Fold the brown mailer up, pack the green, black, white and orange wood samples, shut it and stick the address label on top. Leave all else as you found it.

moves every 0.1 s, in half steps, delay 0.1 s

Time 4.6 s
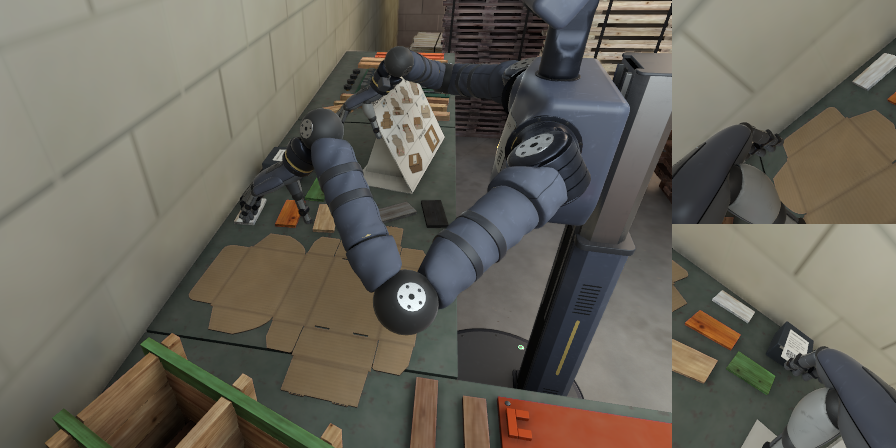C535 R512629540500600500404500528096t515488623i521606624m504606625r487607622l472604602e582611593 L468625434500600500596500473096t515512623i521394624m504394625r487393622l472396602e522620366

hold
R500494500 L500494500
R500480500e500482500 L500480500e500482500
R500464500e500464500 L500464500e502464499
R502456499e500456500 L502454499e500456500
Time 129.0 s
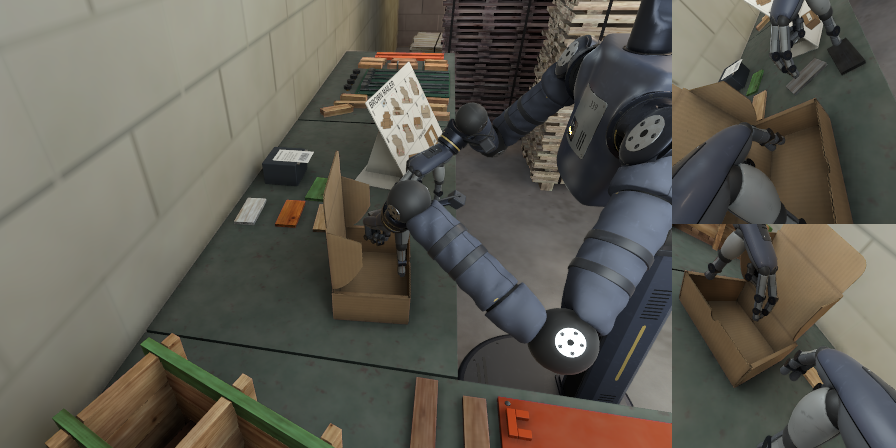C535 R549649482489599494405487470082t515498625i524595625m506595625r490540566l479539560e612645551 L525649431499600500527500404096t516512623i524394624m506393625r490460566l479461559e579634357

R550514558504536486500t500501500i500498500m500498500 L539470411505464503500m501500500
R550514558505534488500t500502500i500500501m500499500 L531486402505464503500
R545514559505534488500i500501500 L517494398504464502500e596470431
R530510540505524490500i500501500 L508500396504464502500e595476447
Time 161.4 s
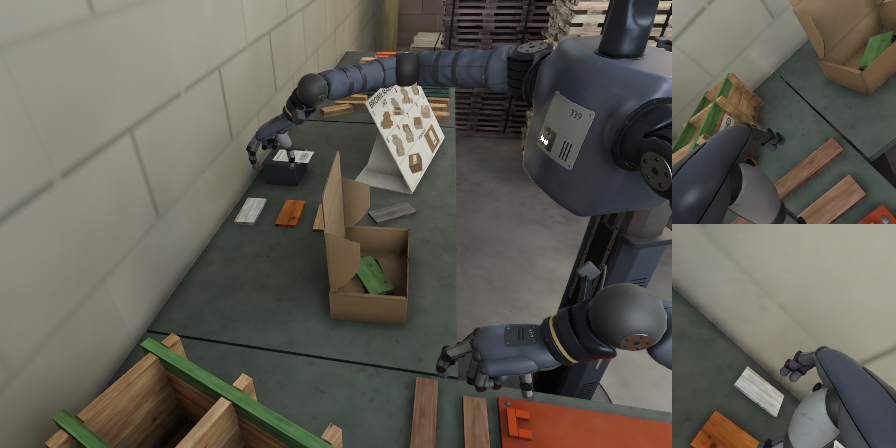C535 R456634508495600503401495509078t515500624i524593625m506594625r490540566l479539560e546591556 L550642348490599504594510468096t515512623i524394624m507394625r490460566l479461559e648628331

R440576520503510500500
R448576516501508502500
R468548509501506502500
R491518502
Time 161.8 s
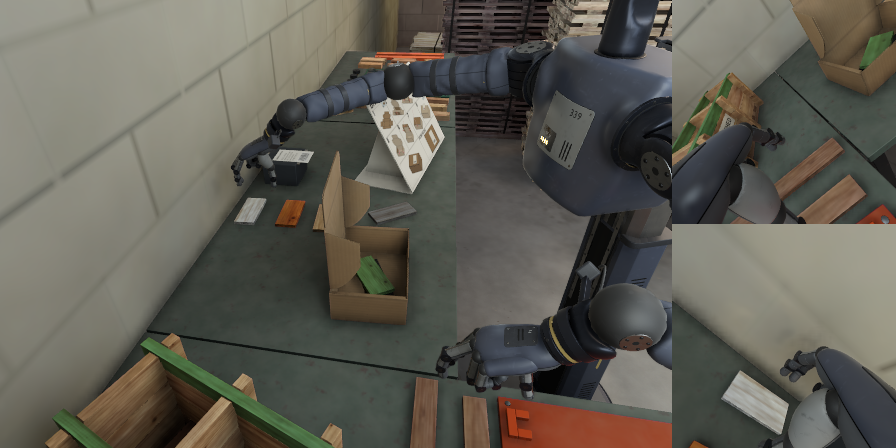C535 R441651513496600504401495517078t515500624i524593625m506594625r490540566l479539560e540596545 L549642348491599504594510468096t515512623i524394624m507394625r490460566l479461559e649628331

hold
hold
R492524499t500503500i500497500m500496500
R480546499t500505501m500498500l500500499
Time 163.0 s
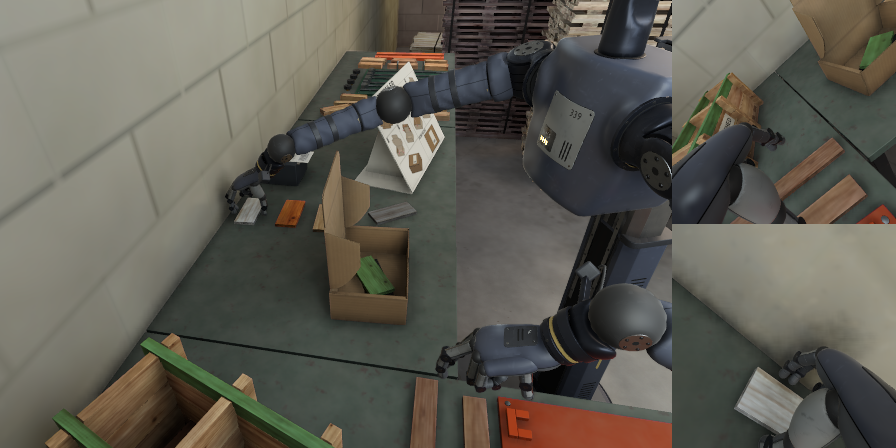C535 R434672513496600505402495517069t515505625i524589626m506589625r490540566l479539560e535606529 L549642348491599504594510468096t515512623i524394624m507394625r490460566l479461559e649628331

hold
R503516500t500504500i500497500m500496500
Rt500504500i500496500m500495500
Rt501505500i500496500m500495500
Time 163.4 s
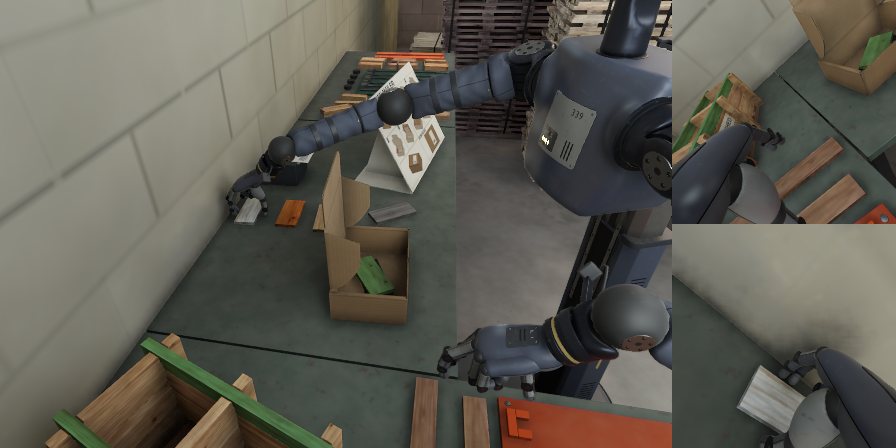C535 R434673512496600504402495517068t514505624i524588626m506588626r490540566l478539560e535607527 L550642348490599504594510468096t515512623i524394624m507394625r490460566l479461559e649628331

Rt501505500i500496500m500495500
Rt501505500i500496500m500495500
Rt501506500i500495500m500495500
Ri500495500m500495500
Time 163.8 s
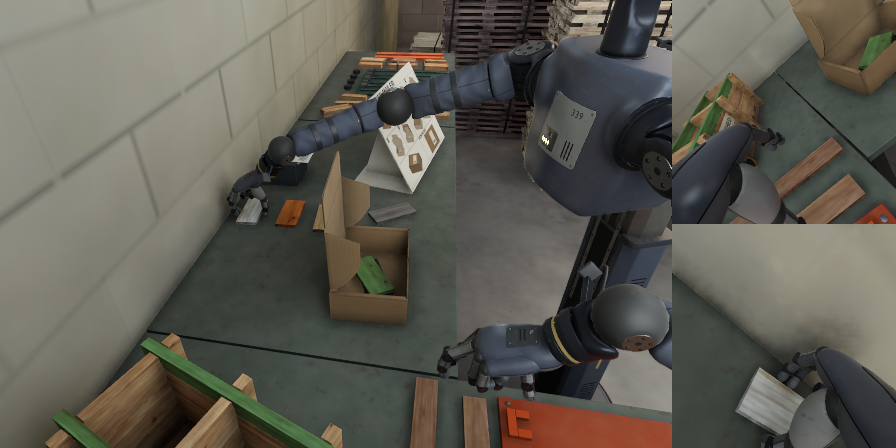C535 R434673512496600504402496517062t514506624i524583626m506582626r490540566l478539560e535607527 L550642348490599504594510468096t515512623i524394624m507394625r490460566l479461559e649628331

Ri500495500m500495500
Rt501507501i500495500m500495500
R497514503t501502501i500495500m500494500
Ri500494500m500499500
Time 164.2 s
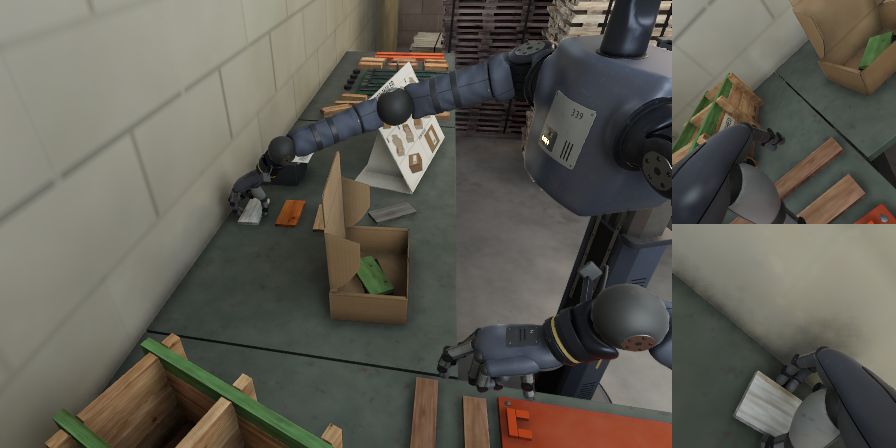C535 R434673512496600504402496517056t514506624i524577626m506577626r490540566l478539560e535607527 L550642348490599504594510468096t515512623i524394624m507394625r490460566l479461559e649628331

Rt501501500i500494500
Rt501504500i500499500m500497499
Rt502512500i499497499m500494498r500500498l501501499
Rt502519499i499494498m500491497r500500497l501501497
Rt502521499i499492498
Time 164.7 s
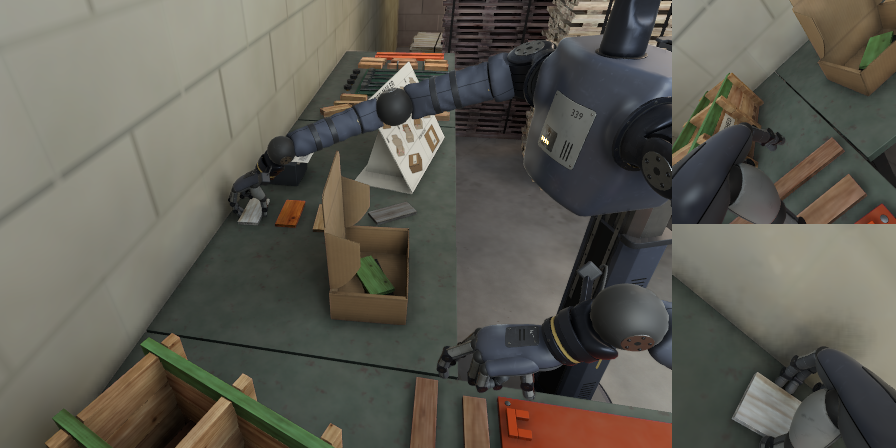C535 R434674512496600504402496517054t513505624i524574626m506574625r490540566l478539559e535607527 L550642348490599504594510468096t515512623i524394624m507394625r490460566l479461559e649628331

Rm500492498r500500497l501500497
Rt503521499r500500497
Rl500500498
Rr500500497l500500498
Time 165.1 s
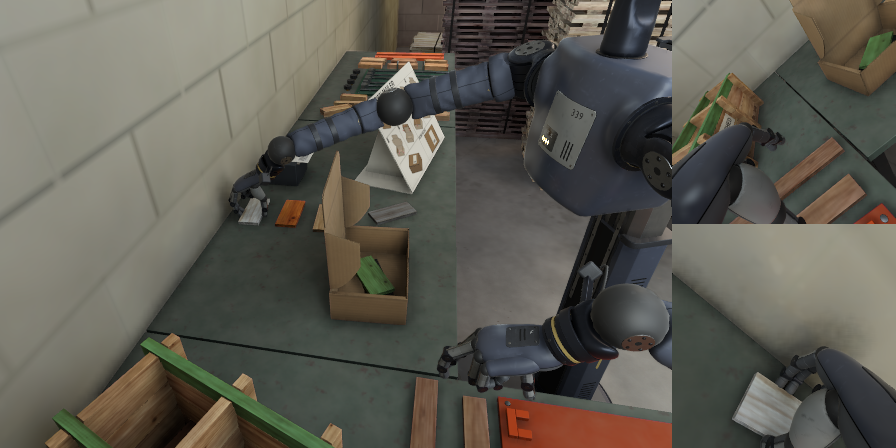C535 R434674512496600504402496517053t513506624i524573625m506573625r490540562l479540556e535607527 L550642348490599504594510468096t515512623i524394624m507394625r490460566l479461559e649628331

hold
R500508503m500492498r500501497l500501498
R509478495e507484536
R521442485
R535424470t501520499i499491499r500501498l500501498
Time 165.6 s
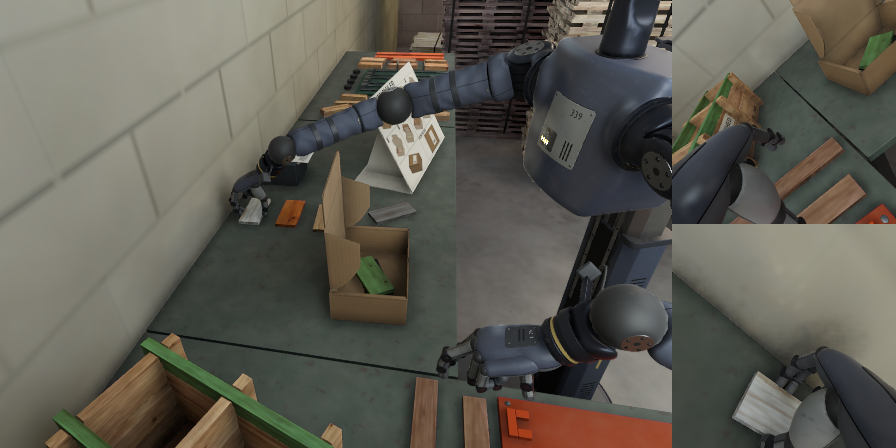C535 R435672512496600505402496517052t515507624i524574625m506574625r490541558l478541553e535606530 L550642348491599504594510468096t515512623i524394624m507394625r490460566l479461559e649628331

R547428457
R549436450
R548438448r500501499
R549438450499498498500
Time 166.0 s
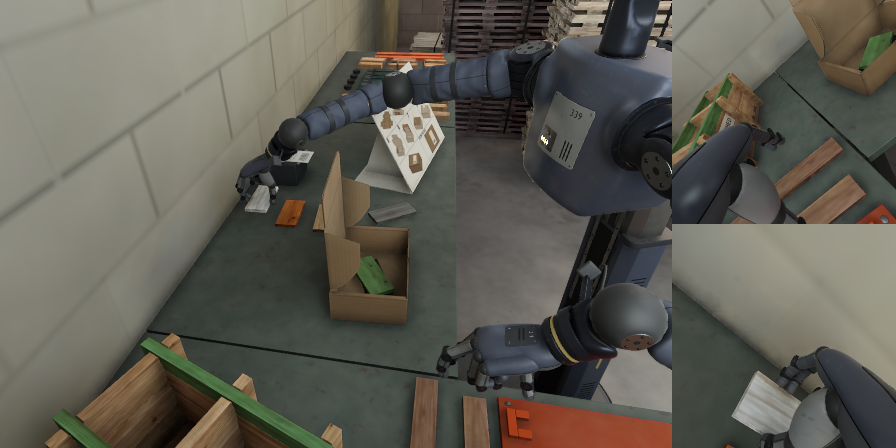C535 R444656503495600505402494517052t515507624i524574626m506574625r490542556l478542551e538600541 L550642348491599504594510468096t515512623i524394624m507394625r490460566l479461559e648628331

R546442455
R529462472e500484506
Re497488500
hold
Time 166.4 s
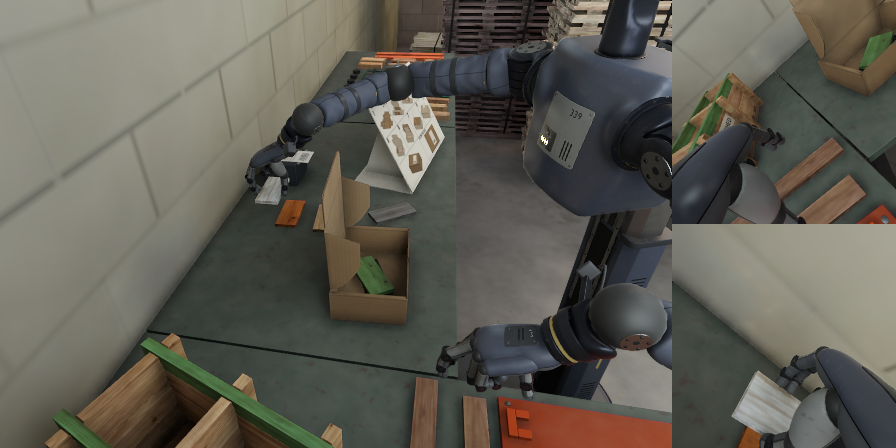C535 R453645494495600504402494516052t515507624i524574626m506574625r490542556l478542551e539596544 L550642348491599504594510468096t515512623i524394624m507394625r490460566l479461559e648628331

hold
Rt500520498r499501500
hold
R503500497
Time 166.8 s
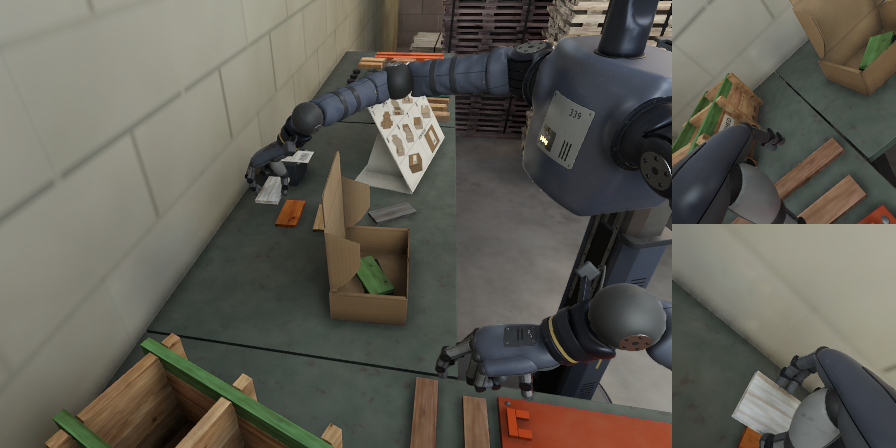C535 R453645494495600504402495516052t515507624i524574626m506574625r490542556l478542551e539595544 L549642348491599504594510468096t515512623i524394624m507394625r490460566l479461559e649628331

hold
hold
hold
R500498500 B497500495
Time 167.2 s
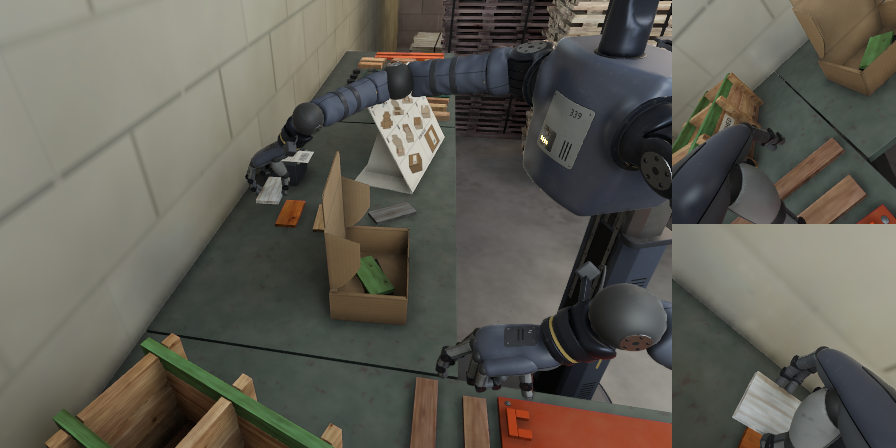C535 R453645494495600504401495516052t514507624i524574626m506574625r489543556l478542551e539595544 L550642348491599504594510468096t515512623i524394624m507394625r490460566l479461559e649628331

B490500481
R503498503 L501498502 B481501462
L504496505 B475501448
R508496509 B473501445
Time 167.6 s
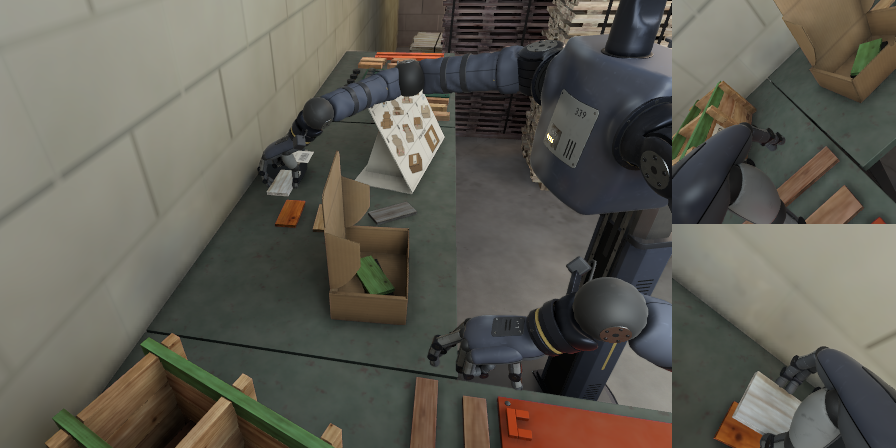C535 R462646508496600505403495524052t514507624i524574626m506574625r489543556l478542551e548595550 L547642355491599505592510461096t515512623i524394624m507394625r490460566l479461559e646628331

B477501453
B485501468
R493502492
R491504492 L496504495
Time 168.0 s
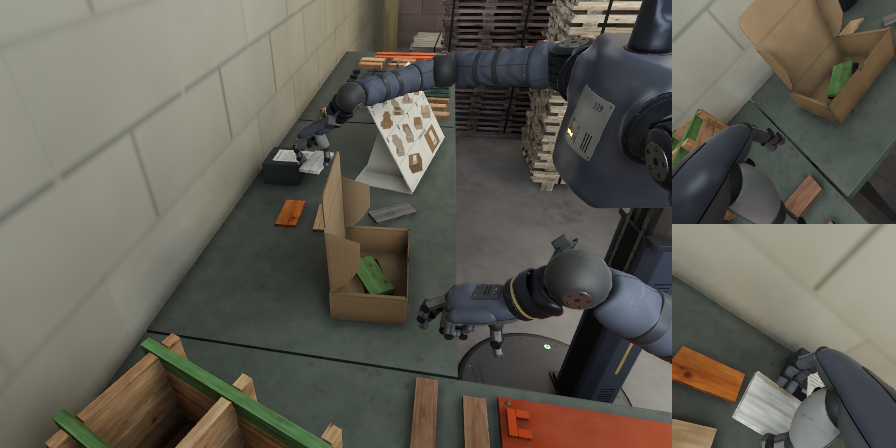C535 R480645530496600505407494535052t514507624i524574626m506574625r489543556l478542551e573595563 L546641368491599505586510450096t515512623i524394624m507394625r490460566l479461559e638627331

hold
L500500500
hold
hold
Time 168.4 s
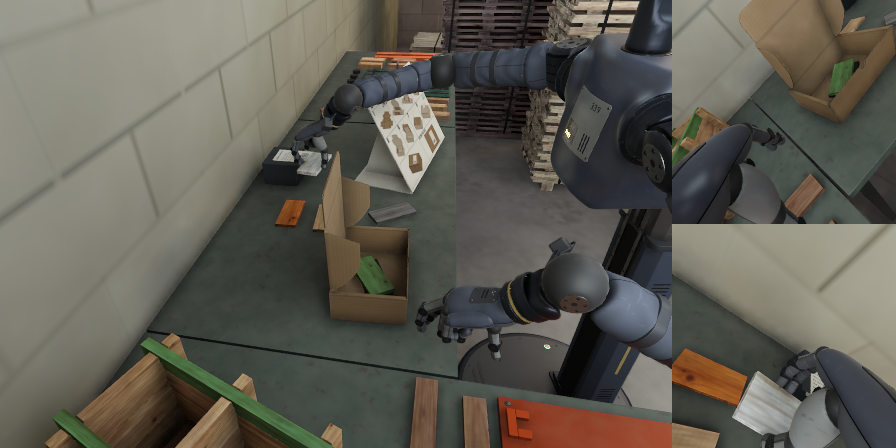C535 R478645529496600505406495535052t514507624i524574626m506574625r489543556l478542551e572596562 L545642367492599505586510451096t515512623i524394624m507394625r490460566l479461559e639628331

hold
hold
hold
hold
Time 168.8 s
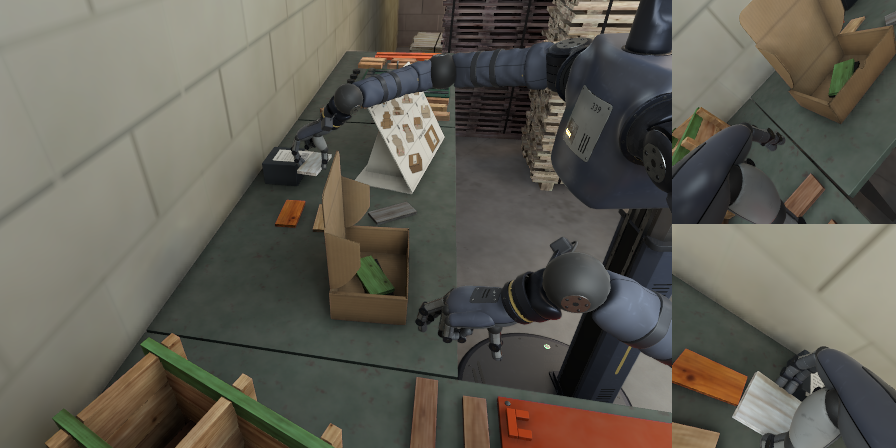C535 R478645529496600505406495535052t514507624i524574626m506574625r489543556l478542551e572596562 L545642367491599505586510451096t515512623i524394624m507394625r490460566l479461559e639628331

R540498473500494500500
R578498446500488500500
R591498440500486500500
R591498440500484500500
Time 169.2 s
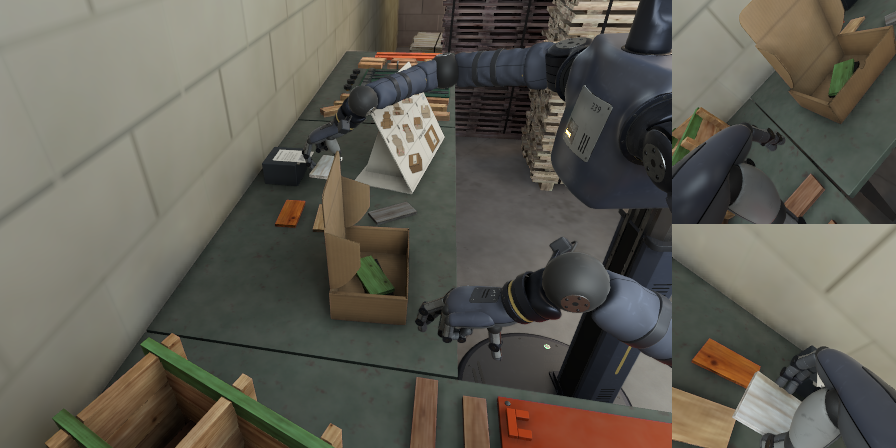C535 R489645521496600505405494529052t514507624i524574626m506574625r489543556l478542551e575596565 L545642367492599505586510451096t515512623i524394624m507394625r490460566l479461559e639628331

R590498439499484498500e518498518
R588498437500486497500e512494514
R590498439500486497500
R591498437499486498500
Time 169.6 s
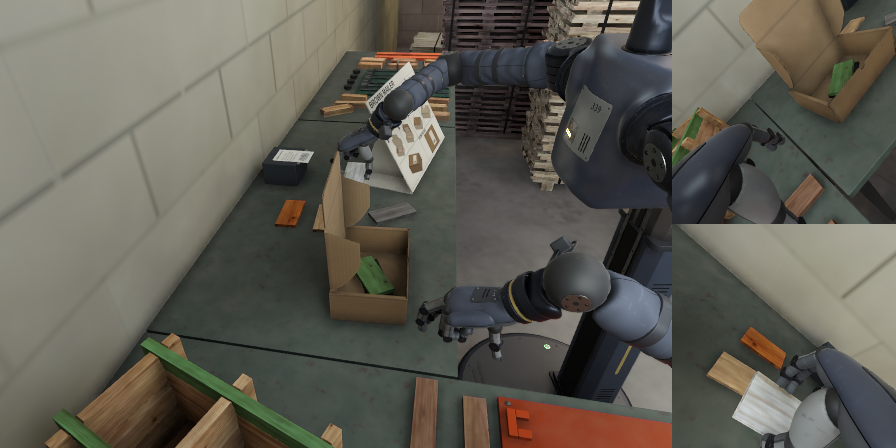C535 R509645508496600504402495518052t514507624i524574626m506574625r489543556l478542551e579597570 L545642367491599505586510451096t515512623i524394624m507394625r490460566l479461559e639628331

R591498437499486498500
R590500439500484497500
R584500435502484499500e483508480
R578500428502486499500e470510468
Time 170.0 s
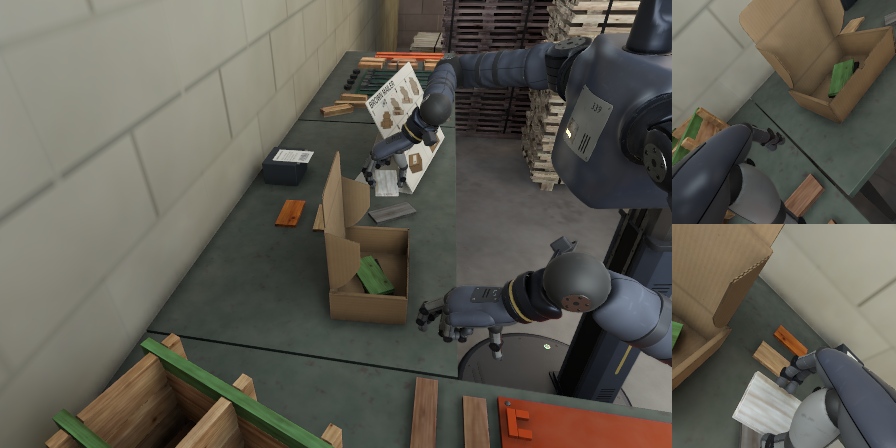C535 R529644494495600504400495507052t514507624i524574626m506574625r489543556l478542551e580599569 L545642367491599505586510451096t515512623i524394624m507394625r490460566l479461559e639628331

R556498415499486498500e456518443
R531496402499486498500e444518426
R508496396500484497500e441512413
R491498394500484497500e447506408
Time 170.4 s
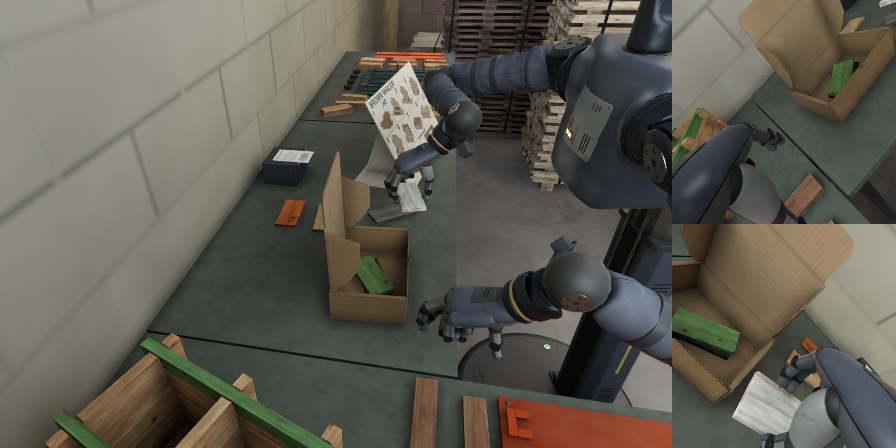C535 R540644477495600503400495498052t514507624i524574626m506574625r489543556l478542551e571602558 L545642367491599505586510451096t515512623i524394624m507394625r490460566l479461559e639628331

R485498394500486500500e454506407
R485496397500486500500e461502409
R485496397500486500500e467496410
R486496404498486501500
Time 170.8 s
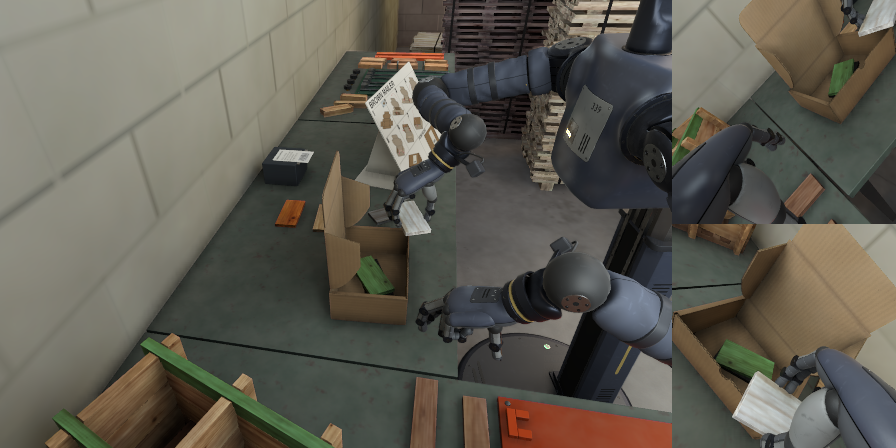C535 R537643451496600503401497485052t514507624i524574626m506574625r489543556l478542551e560604537 L545642367491599505586510451096t515512623i524394624m507394625r490460566l479461559e639628331

R493498440
R498498483
R500498503
hold
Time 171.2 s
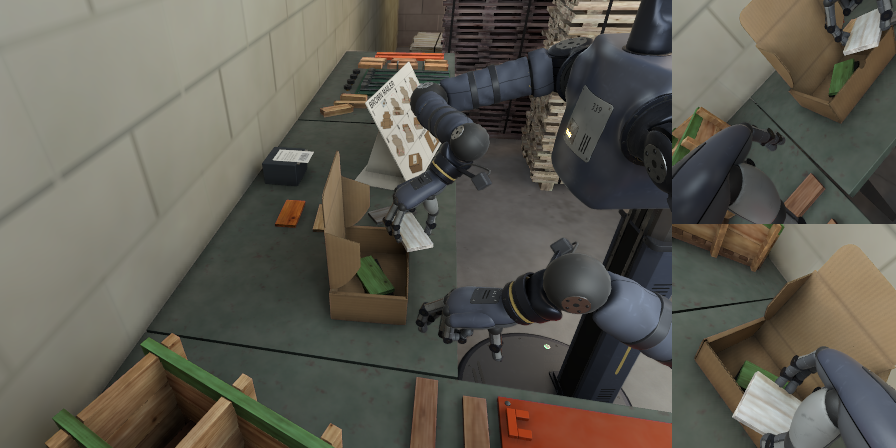C535 R535643440496600503402496480052t514507624i524574626m506574625r489543556l478542551e557603525 L545642367491599505586510451096t515512623i524394624m507394625r490460566l479461559e639628331

hold
hold
hold
R498500501
